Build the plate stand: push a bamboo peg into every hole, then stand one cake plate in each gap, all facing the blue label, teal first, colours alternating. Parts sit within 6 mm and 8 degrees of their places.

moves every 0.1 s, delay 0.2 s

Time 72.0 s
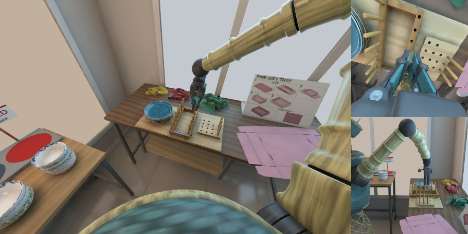C543 R531607393500600500594500465009e600481323 E489543

R501511500e502506506
R500512499
R500516499
R500518500
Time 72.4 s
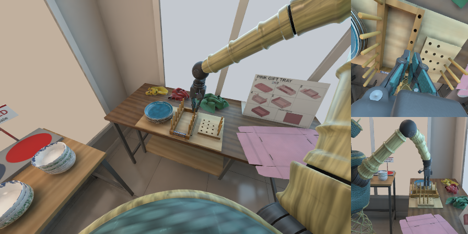C543 R531611393500600500594500465009e601483325 E489543

R500513500
R500507500
R500503499
hold
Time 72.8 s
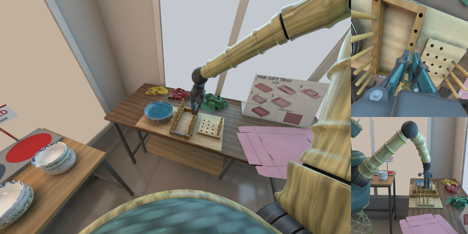C543 R531617393500600500594500465009e599484328 E489543

R500502500
hold
R500502500500500500513
R500501500
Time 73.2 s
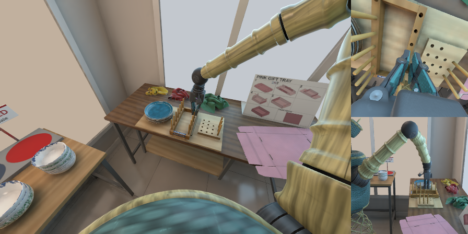C543 R531617393500600500594500465009e599485328 E489543

R499496500
R499480499e506494491
R503467498e512491484
R518472495e521493479
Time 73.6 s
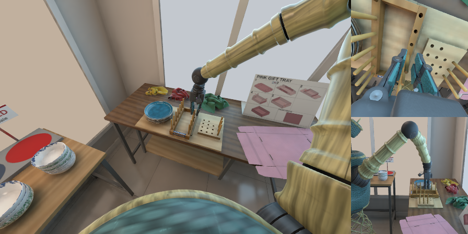C543 R531616392500600500594500465022e599484327 E489543

R534486491e530498477
R544497489e535502476
R547501487e536504475
R547502486e536506475
